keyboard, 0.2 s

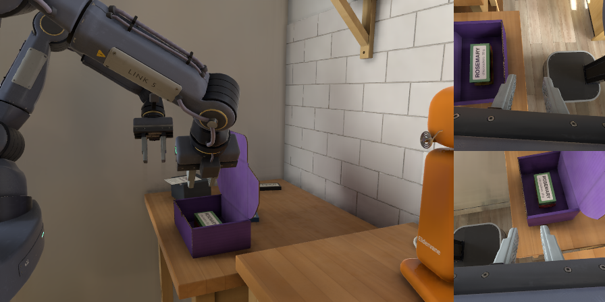R -55 187 667, -18 74 65, 97 0 26, 32. L -206 191 923, 10 81 -58, -98 0 -18, 38. Base. Camera 403, 0 19 98, 100 1 0

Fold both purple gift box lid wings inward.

R> d46 f2 w14 q2 L> d32 r11 w31 q2 x6
